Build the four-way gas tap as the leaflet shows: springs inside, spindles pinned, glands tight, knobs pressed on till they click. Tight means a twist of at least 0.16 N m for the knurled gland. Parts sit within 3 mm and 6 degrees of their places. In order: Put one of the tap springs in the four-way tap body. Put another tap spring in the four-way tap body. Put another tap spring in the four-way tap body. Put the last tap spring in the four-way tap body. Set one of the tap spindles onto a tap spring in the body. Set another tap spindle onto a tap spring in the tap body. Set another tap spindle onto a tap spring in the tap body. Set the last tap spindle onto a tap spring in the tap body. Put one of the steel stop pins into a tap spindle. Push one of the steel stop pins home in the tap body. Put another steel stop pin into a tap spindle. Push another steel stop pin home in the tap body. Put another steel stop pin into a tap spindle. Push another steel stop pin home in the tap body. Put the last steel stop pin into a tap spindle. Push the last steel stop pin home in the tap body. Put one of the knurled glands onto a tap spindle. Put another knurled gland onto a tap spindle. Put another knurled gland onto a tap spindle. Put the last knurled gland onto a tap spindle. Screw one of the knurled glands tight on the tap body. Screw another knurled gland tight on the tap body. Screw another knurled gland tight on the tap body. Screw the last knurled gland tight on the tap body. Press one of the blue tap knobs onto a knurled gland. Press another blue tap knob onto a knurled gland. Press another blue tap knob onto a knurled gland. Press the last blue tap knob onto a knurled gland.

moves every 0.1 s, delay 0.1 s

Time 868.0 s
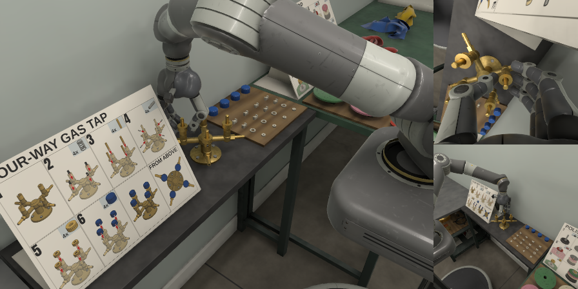C537 R479651473500600501403500525030t500473676i530520676m500526678r470522676e510544387

R500500500i500508501r500506501
Rt500497500
Rt500499500i500504501r500503501
R500500500500499500500
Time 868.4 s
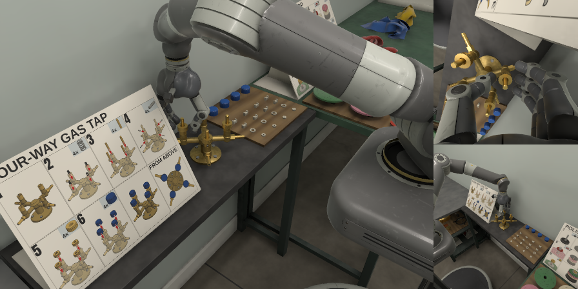C537 R479651473500600501403500525038t500468676i530528677m500529678r470528677e510544387

R500500501499493501500
R501500501498484501500
R501500501497472501500
R500500500495462501500
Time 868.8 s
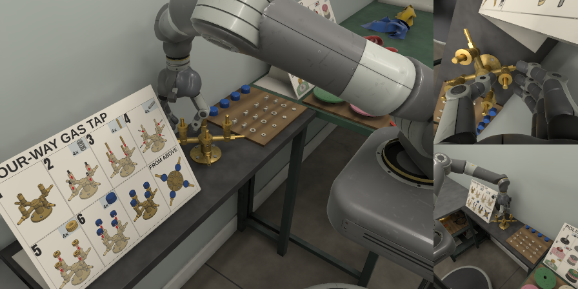C537 R480651473499600498400499506038t500468676i530529678m500530678r470529678e510543390

R500499501495459502500
R500500501496458503500
R500500501498458504500
R500500500499458504500
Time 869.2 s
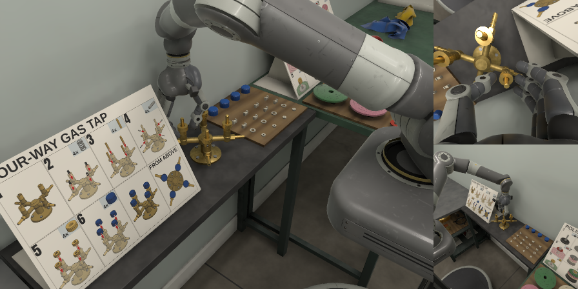C537 R479651473499600491417494445038t500468676i530529678m500530678r470529678e512541395

R500500500500458504500e501499502
R500500500500458504500
R500500499500458504500
R501499500500458504500
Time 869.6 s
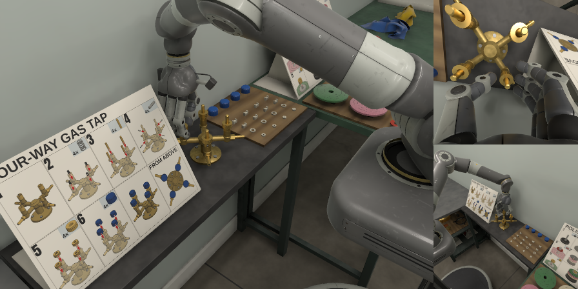C537 R479651473499600490468490406038t500468676i530529678m500530678r470529678e512540396

R501500500500458504500
R500500500500458504500
R500500500501458504500e502498500
R501499500501458504500
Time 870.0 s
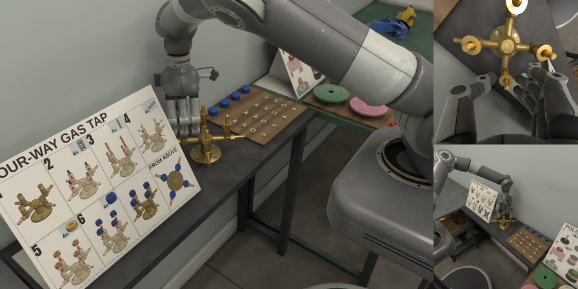C537 R480651473500599490533490406038t500468676i530529678m500530678r470529678e514538398

R501500499503458503500
R500500500504458503500
R500500499504458502500
R500499499505458502500
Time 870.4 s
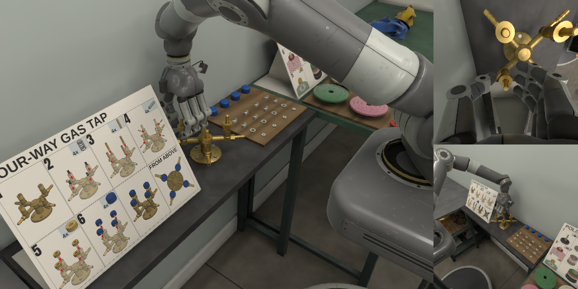C537 R480651473500600494584496446038t500468676i530529678m500530678r470529678e515536396

R501500499504458501500
R500500500502460500500e501496498
R500500501501469500500
R500500500500480500500t500505500i500496500m500496500r500496500
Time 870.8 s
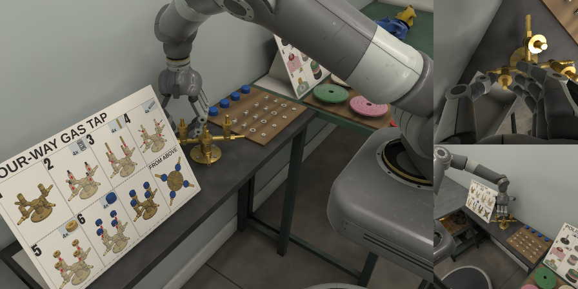C537 R480651473501600499600499505038t500468676i530529678m500530678r470529678e516534395

R500499500500490500500t500512500i500488500m500488500r500488500
R500499500t500512500m500488500
Rt500507498i500497499m500497499r500497499
Rt500512494i500497497m500495497r500497497
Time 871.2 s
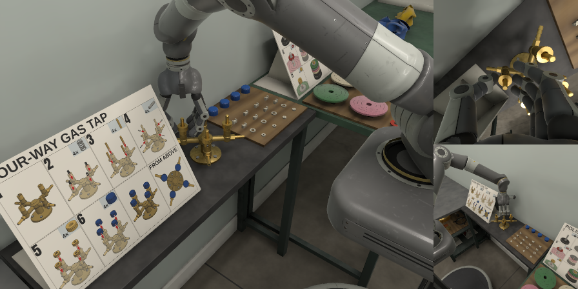C537 R480651473501600499598499519025t500475677i530519678m500523679r470519678e516533395

Rt500521490i500494496m500490495r500494496
Rt500522490i500492497m500488496r500492497
Rt500522491i500492498m500486496r500492498
Rm500484495
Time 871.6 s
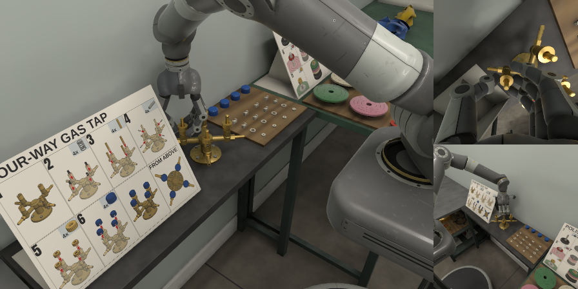C537 R479651473501600499598499519023t500478674i530514674m500524678r470514674e516534395

Rm500483495
Rr500498500
Ri500499500
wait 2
R504499501500502500500
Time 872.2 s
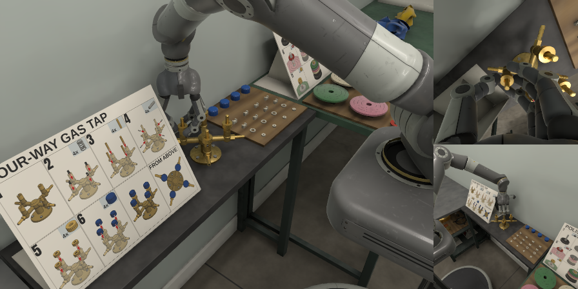C537 R479651473501600499598499519023t500478674i530510674m500524678r470509674e516534395

R504499501500505500500
R504499501500508500500
R504499500500509500500m500482494
R504499500500510500500
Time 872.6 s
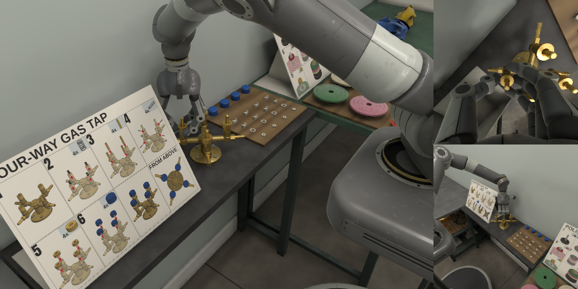C537 R479651473501600499600499509023t500478674i530510674m500524678r470509674e516534394

R504499501500510500500t500520492
R504499500500510500500
R504499500500511500500
R504499500499511500500
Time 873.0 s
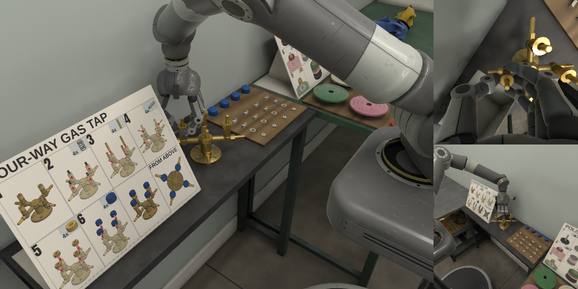C537 R479651473501600500600499494023t500478675i530510674m500524678r470509674e516535394

R504499500499510500500
R504499500500510500500
R503499500500511500500
R503500499500511500500
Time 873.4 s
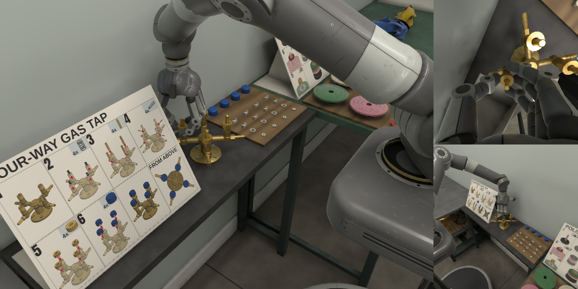C537 R479651473500600499598499479023t500478675i530510674m500525678r470509674e515535394

R503500499500510500500t500521492i500499500m500481494r500499500
R503499499500507500500
R503500499500505500500
R503500499500505500500m500480493
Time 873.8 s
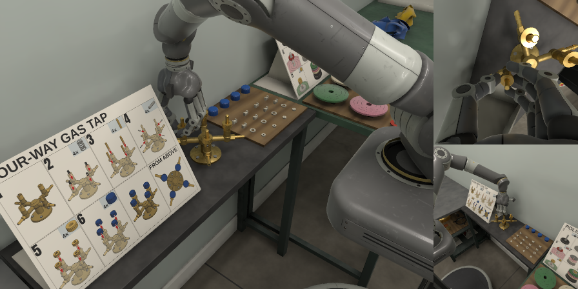C537 R479651473500600499595500468023t500479675i530509674m500525678r470508674e515535393

R503500499500504500500
R504500499499504499500
R504500499499504499500
R504500500500507500500
